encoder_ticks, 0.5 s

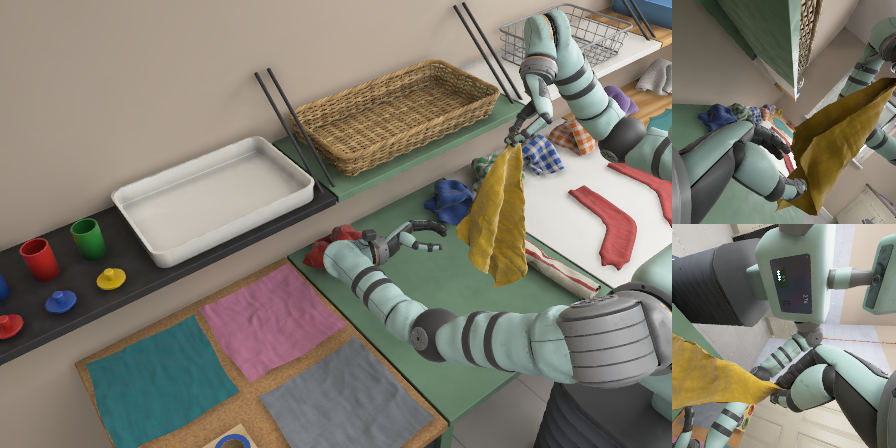R joints 80 23 -14 87 162 -137 -39, 436 0 442, 19 61 -77, -96 29 0, 0, tips 10 32 104, 16 40 105, 2 38 105. L joints 53 18 -6 43 157 -128 43, 507 94 206, -81 -59 0, -59 81 0, 37, tips 13 -16 105, 18 -64 105, 4 -66 105. Torso joints 238. Base. Camera -129 776 1028, 63 -43 -65, -58 -81 -4
2960,2312,1889,3037,3891,489,1606,0,10,32,104,16,40,105,2,38,105,2656,2257,1984,2533,3835,591,2537,37,13,-16,105,18,-64,105,4,-66,105,238,0,0,2048

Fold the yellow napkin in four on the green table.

2958,2311,1889,3037,3889,489,1605,0,14,48,99,16,32,101,4,34,103,2653,2217,2018,2556,3808,560,2574,36,13,-15,105,18,-64,105,4,-64,105,239,0,0,2048
